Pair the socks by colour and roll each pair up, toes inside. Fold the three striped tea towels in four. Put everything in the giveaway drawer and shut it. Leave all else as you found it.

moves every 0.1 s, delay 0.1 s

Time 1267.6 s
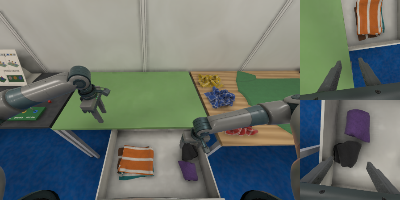C548 R565678316505600501400505501101e639573311 L437630338500600500502500400051e361576302 E500548

R489457491500505501500
R492468493
R495481495
hold
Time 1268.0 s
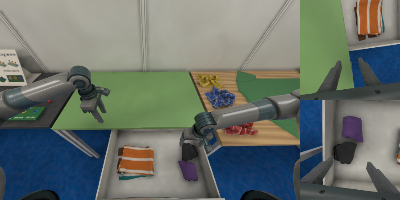C548 R562666314504600501400503506101e639567312 L437630338500600500502500400051e362576302 E500548

hold
hold
hold
R495495498500507500493
R489491498500514501487
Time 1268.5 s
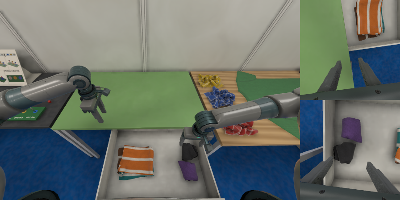C548 R562665314504600501400504506101e639567313 L437630338500600500502500400051e361576302 E500548

R484488497500519501500
R483487496500522501494
R482487495500522501500
R482488495500522502494
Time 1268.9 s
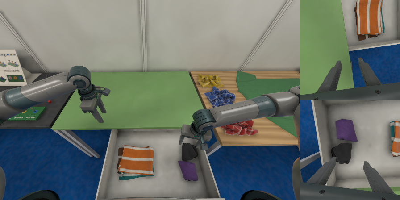C548 R558662313503600500403503523082e637568314 L437630338500600500502500400051e361576302 E500548

R481489495500522502500
R480491496500522502494
R480493496500522501500
R480495496500522501494
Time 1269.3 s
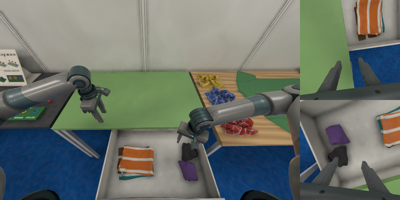C548 R551658312501600500413501549070e632571318 L437630338500600500502500400051e361576302 E500548

R479497495500522501500
R479498494500522501493
R479499494500521500500
R479500494500521500493
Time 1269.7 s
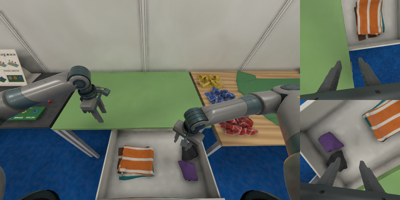C548 R546658311500600499425500566057e628574320 L437630338500600500502500400051e362576302 E500548

R478500494500521500500
R477500494500521500494
R477500494500521500500
R477500493500521500493
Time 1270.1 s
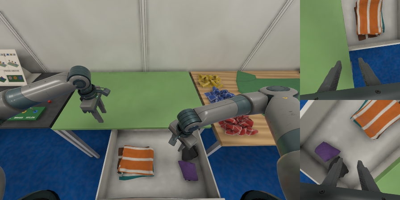C548 R538658309500600499445501584044e619580325 L437630338500600500502500400051e362576302 E500548

R476501493501520500500
R476502492501520500493
R475502493500521500500
R476502493500520500500
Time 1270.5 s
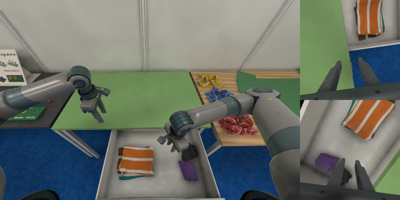C548 R530658307500600500465500594030e611585328 L437630338500600500502500400051e362576302 E500548

R483501495500515500500
hold
hold
hold
